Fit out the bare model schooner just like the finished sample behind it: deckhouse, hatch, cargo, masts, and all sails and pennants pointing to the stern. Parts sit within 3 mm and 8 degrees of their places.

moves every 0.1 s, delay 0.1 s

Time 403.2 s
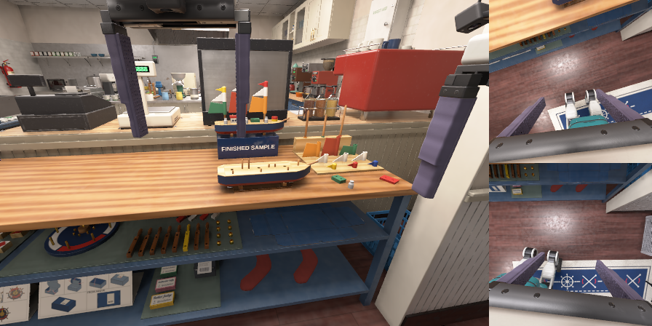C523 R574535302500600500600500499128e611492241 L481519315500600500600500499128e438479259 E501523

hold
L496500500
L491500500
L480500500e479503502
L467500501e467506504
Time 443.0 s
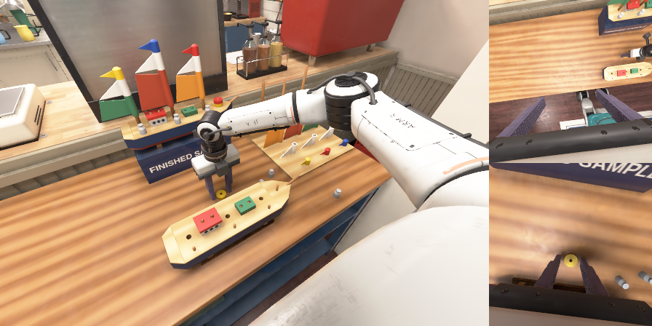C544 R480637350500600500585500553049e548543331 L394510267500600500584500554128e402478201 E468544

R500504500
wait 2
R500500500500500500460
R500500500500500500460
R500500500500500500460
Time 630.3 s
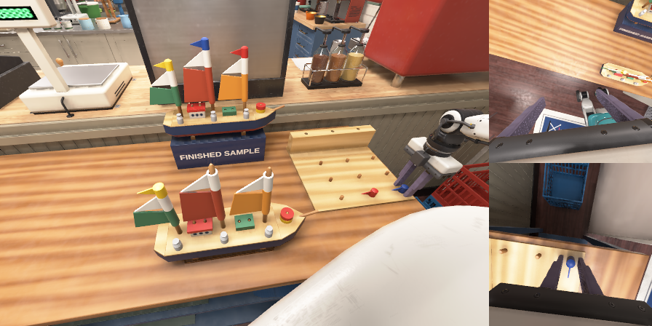C544 R634635354500600500515500401035e625541284 L394510267500600500584500554128e402478201 E468544

hold
hold
R500499500
R500494500
R499487500
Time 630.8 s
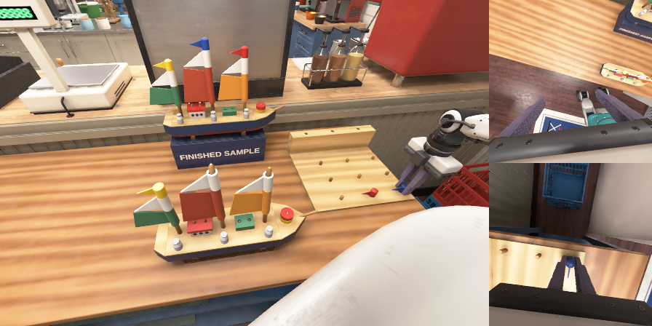C544 R634634354500600500515500401020e625541284 L394510267500600500584500554128e402478201 E468544

R497475500
R494465500
R483461499
R471461499e503500491
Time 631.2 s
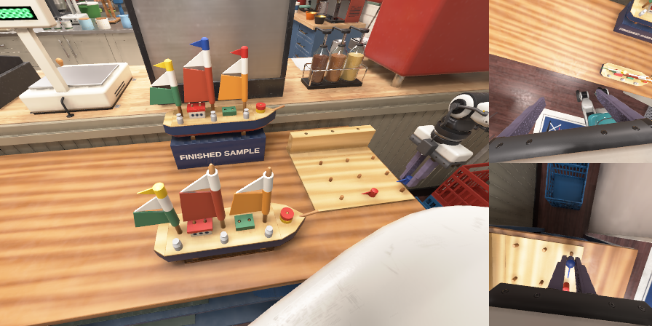C544 R632622354500600500515500401020e626540281 L394510267500600500584500554128e402478201 E468544

R461467499e501501496
R454473499e499501502
R450477499e498499506
R450480499e496499511
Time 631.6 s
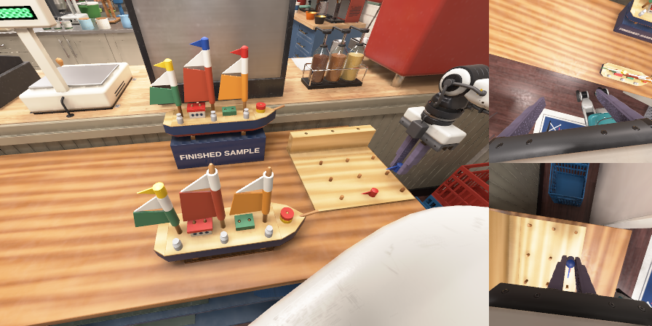C544 R611607354501600500515500401020e627540280 L394510267500600500584500554128e402478201 E468544

R450481499
R450479499
R451480497
R450480497
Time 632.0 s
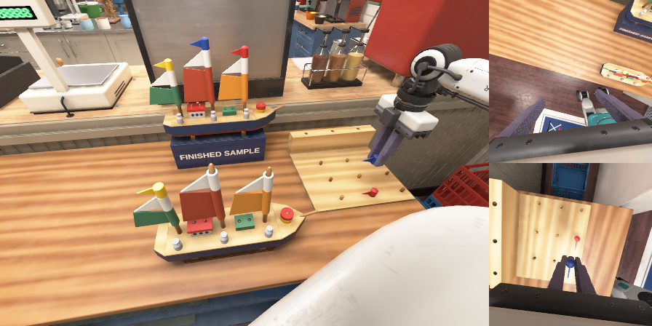C544 R592599353501600500515500401020e625539285 L394510267500600500584500554128e402478201 E468544

R450480496500500500500
R451479494
R452479492
R452479491
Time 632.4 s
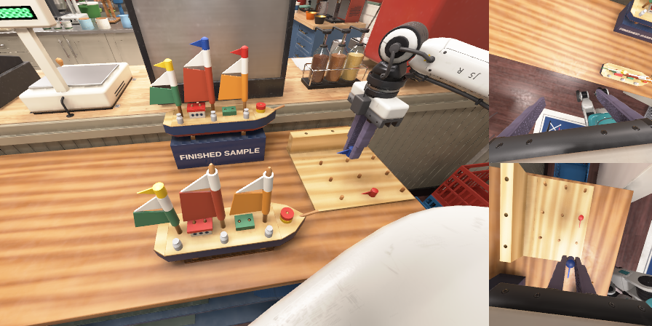C544 R568589350501600500515500401020e618536297 L394510267500600500584500554128e402478201 E468544

R452480489
R452480487
R453479486
R453479484e473486525
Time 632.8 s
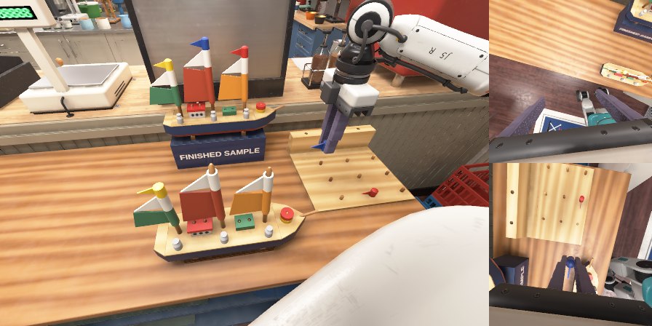C544 R547580345501600500515500401020e609533309 L394510267500600500584500554128e402478201 E468544

R454479482e473484523
R455479480e470484522
R456480478e467484521
R456480478e465482519
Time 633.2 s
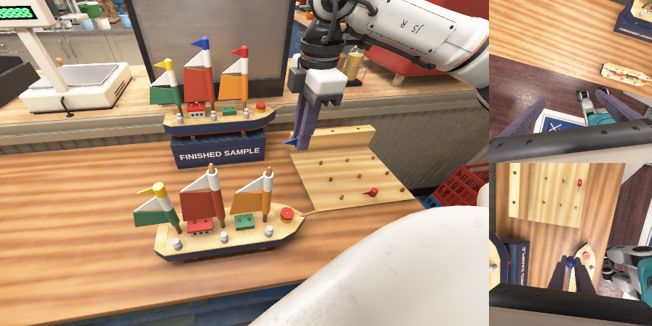C544 R527571336502600500515500401020e595526319 L394510267500600500584500554128e402478201 E468544

R456480477
R457480475
R457480475500500500500e460475510
R457480475e461470505
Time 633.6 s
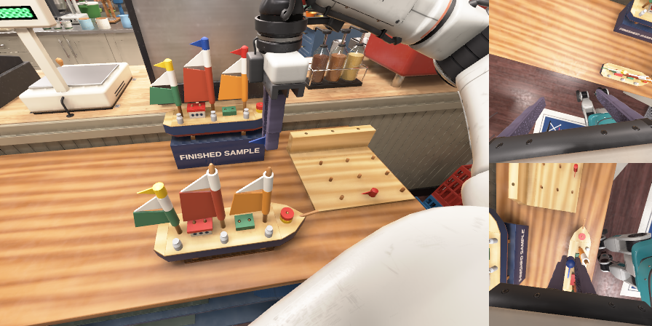C544 R510563327502600500515500401020e583520324 L394510267500600500584500554128e402478201 E468544

R457480475
R458483475e459476500
R462492478e465477496
R469501483e472485496
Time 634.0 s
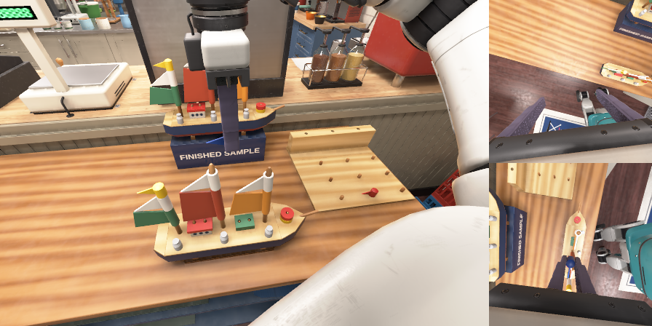C544 R490555315502600501515500401020e561505325 L394510267500600500584500554128e402478201 E468544

R481508490
R492511496
R498508499
hold
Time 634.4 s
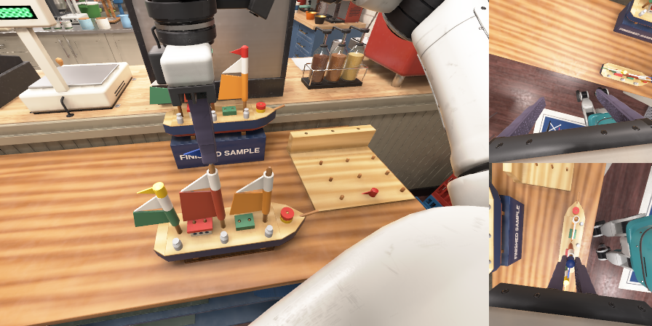C544 R485559312502600500515500401020e556505325 L394510267500600500584500554128e402478201 E468544

hold
hold
R500504499500499499500
R500508499500499498500
R500511499
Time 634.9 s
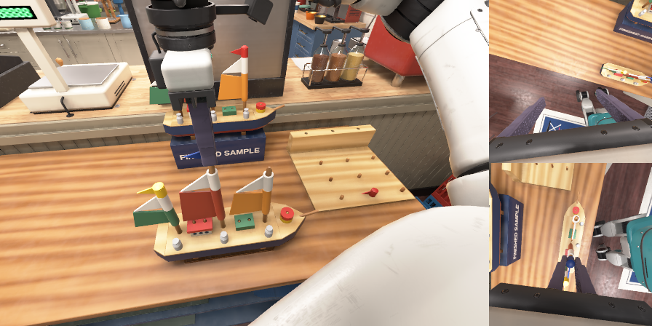C544 R484560312502600500516500401020e556505325 L394510267500600500584500554128e402478201 E468544

R501511500
R504511501500500502500
R506510501499500503500
R508507501
